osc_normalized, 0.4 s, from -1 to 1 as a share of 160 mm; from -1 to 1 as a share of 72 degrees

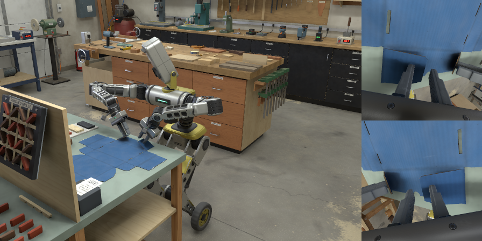R 369 -60 850, -1 57 -82, 2 -82 -57, 28. L 368 65 849, 2 -56 -83, 1 -83 56, 28. Base. Camera 1608 1257 1650, -74 -56 -37, -60 80 1

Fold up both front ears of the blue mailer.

[0.000, 0.080, 0.075, -0.014, 0.005, 0.000, 0.40, 0.004, -0.082, 0.079, 0.012, 0.003, -0.001, 0.40, 0.000, 0.000, 0.000]
